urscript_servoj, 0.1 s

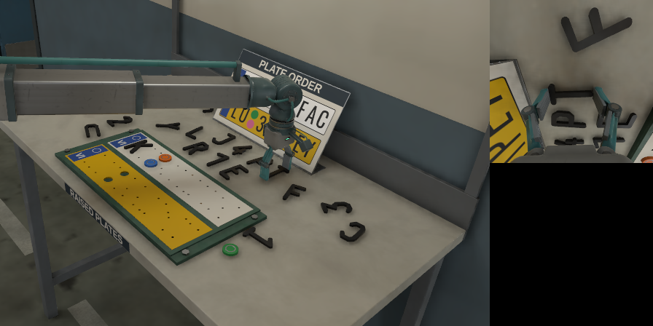R joints 26 87 235 230 0 -87 64, 883 -400 3, 0 0 -100, -100 0 0, 73. Torso joints 663. Camera -6 -1157 710, 61 60 -51, 73 -68 7
servoj([0.4467, 1.5138, 0.235, 0.230, -0.0033, -1.5100, 1.1227])
rq_move(61)
set_torso([0.663])

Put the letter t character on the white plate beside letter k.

servoj([0.4467, 1.5187, 0.235, 0.230, -0.0033, -1.5158, 1.1228])
rq_move(87)
